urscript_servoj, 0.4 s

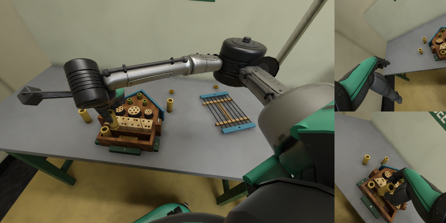R joints 90 30 -86 121 50 -101 101, 436 -22 173, 1 1 -100, 97 -25 1, 23, tips 15 29 124, 24 67 125, 6 66 125, -10 43 56, -22 42 51. L joints 107 85 -62 117 94 -91 24, 409 330 397, 0 0 -100, -99 16 0, 96, tips 15 12 123, 21 -106 124, 4 -106 125, -13 -107 122, -28 -104 102. Torso joints 272. Base. Head -28 43. Camera 114 -40 505, 58 -34 -74, -46 -88 4
servoj([1.5794, 0.5187, -1.5075, 2.1096, 0.8731, -1.7636, 1.7587]) # right
rq_move(195) # right
set_thumb([0.015, 0.029, 0.124]) # right
set_index([0.024, 0.067, 0.125]) # right
set_middle([0.006, 0.066, 0.125]) # right
set_ring([-0.010, 0.043, 0.056]) # right
set_little([-0.022, 0.042, 0.051]) # right
servoj([1.8730, 1.4767, -1.0762, 2.0401, 1.6471, -1.5906, 0.4269]) # left
rq_move(0) # left
set_thumb([0.015, 0.012, 0.123]) # left
set_index([0.021, -0.106, 0.124]) # left
set_middle([0.004, -0.106, 0.125]) # left
set_ring([-0.013, -0.107, 0.122]) # left
set_little([-0.028, -0.104, 0.102]) # left
set_torso([0.272])
set_base([0.000, 0.000, 0.0000])
set_head([-0.4859, 0.7499])

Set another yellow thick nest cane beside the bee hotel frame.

servoj([1.6398, 0.1742, -1.5008, 1.6643, 0.8993, -1.7136, 1.6713]) # right
rq_move(234) # right
set_thumb([0.016, 0.041, 0.121]) # right
set_index([0.023, 0.059, 0.123]) # right
set_middle([0.006, 0.062, 0.124]) # right
servoj([1.8740, 1.4763, -1.0754, 2.0408, 1.6475, -1.5917, 0.4279]) # left
set_base([0.000, 0.000, -0.0002])
